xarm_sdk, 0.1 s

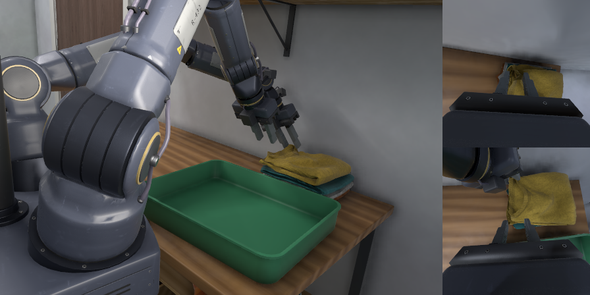R 601 -14 145, 56 -1 -83, 8 -99 7, 35. L 747 2 97, 41 -37 -84, 8 -90 44, 29. Base. Camera -114 -596 392, 66 69 -30, 74 -67 8
right.set_servo_cartesian([600.7, -14.2, 145.5, 175.0, -34.0, 7.5])
right.set_gripper_position(269)
left.set_servo_cartesian([747.1, 1.7, 96.5, 152.4, -19.6, 14.8])
left.set_gripper_position(223)
base.move(0.0, 0.0, 0.0)

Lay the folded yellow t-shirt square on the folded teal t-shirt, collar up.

right.set_servo_cartesian([600.7, -14.3, 145.5, 175.0, -34.0, 7.5])
left.set_servo_cartesian([746.2, 2.5, 96.5, 152.4, -19.6, 14.9])
left.set_gripper_position(176)
base.move(0.0, 0.1, 0.0)
